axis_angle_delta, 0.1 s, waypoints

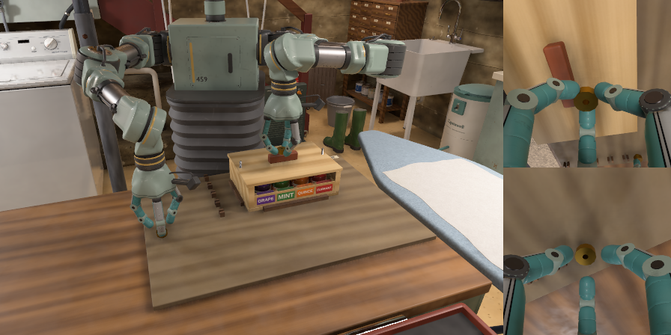R 625 -67 52, 0 0 -100, 77 -64 0, 34, tips 0 -25 147, 22 12 147, -22 13 146. L 425 208 142, 0 0 -100, 78 63 0, 19, tips 0 17 145, 16 -8 145, -15 -8 145. Base. Camera 1283 168 549, -88 -4 -47, -4 100 -1

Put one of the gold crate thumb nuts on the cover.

right position: 0.0 0.0 0.0; rotation: -0.21 -0.58 -0.79 0.1; gripper: 3.4; thumb: 0.0 0.0 0.0; index: 0.0 0.0 0.0; middle: 0.0 0.0 0.0
left position: -1.9 3.0 0.2; rotation: 0.00 0.00 1.00 24.5; gripper: 0.4; thumb: 0.0 -0.7 -0.3; index: -1.2 0.6 -0.6; middle: 1.2 0.4 -0.6
base: 0.0 0.0 0.0
